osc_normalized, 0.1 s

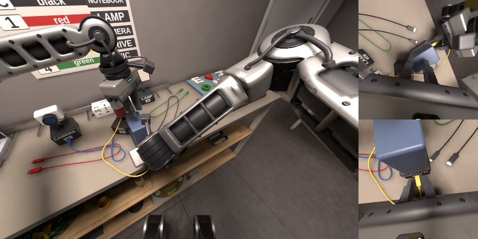R 345 113 33, 48 32 -82, 55 -83 0, 26. L 417 144 158, -2 -11 -99, -98 21 0, 26. Base. Head 0 46. Camera 120 0 420, 70 0 -72, 0 -100 0

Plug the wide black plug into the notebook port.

[-0.033, -0.049, 0.058, 0.000, -0.001, 0.055, 0.52, 0.026, -0.049, -0.024, -0.023, 0.013, -0.211, 0.53, 0.000, 0.000, 0.000, 0.000, 0.000]
